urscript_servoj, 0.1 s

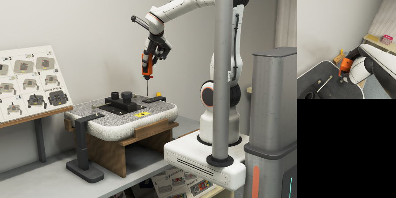R joints 5 -12 120 -51 49 82, 588 -114 452, 38 13 -91, 34 -94 1, 35, tips 21 38 176, 33 94 178, 9 95 178, -14 60 80, -31 59 72. Torso joints 542. Base. Camera -692 1026 748, 72 -64 -27, -67 -74 -3
servoj([0.0820, -0.2163, 2.0883, -0.8882, 0.8585, 1.4330])
rq_move(189)
set_thumb([0.021, 0.038, 0.176])
set_index([0.033, 0.094, 0.178])
set_middle([0.009, 0.095, 0.178])
set_ring([-0.014, 0.060, 0.080])
set_little([-0.031, 0.059, 0.072])
set_torso([0.542])
set_base([0.000, 0.000, 0.0000])

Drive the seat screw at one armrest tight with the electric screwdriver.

servoj([0.0837, -0.2087, 2.0818, -0.8839, 0.8649, 1.4219])
rq_move(217)
set_thumb([0.025, 0.077, 0.162])
set_index([0.031, 0.073, 0.172])
set_middle([0.008, 0.076, 0.170])
set_ring([-0.015, 0.060, 0.079])
set_base([0.000, 0.000, -0.0004])
